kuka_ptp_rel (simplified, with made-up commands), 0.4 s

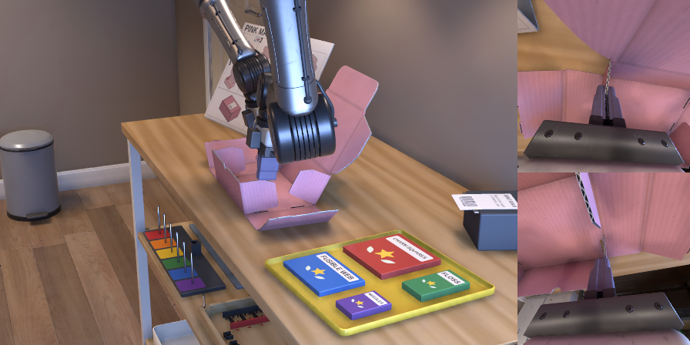R joints 8 3 -75 93 16 -93 79, 166 90 87, -14 1 -99, -7 -100 0, 0. L joints 35 60 -104 111 11 -49 -93, 267 310 77, 26 -2 -97, -6 -100 0, 2. Torso joints 671. Base. Camera -397 -1339 645, 34 88 -34, 93 -36 -1

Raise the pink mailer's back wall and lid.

R: PTP_REL {A1 0.02, A2 -0.05, A3 0.00, A4 -0.21, A5 0.00, A6 0.16, A7 -0.05}
L: PTP_REL {A1 -16.46, A2 -1.27, A3 5.50, A4 -4.33, A5 -43.56, A6 -4.77, A7 25.76}
L: GRIP(0.0)
SET_torso({t1 0.9})
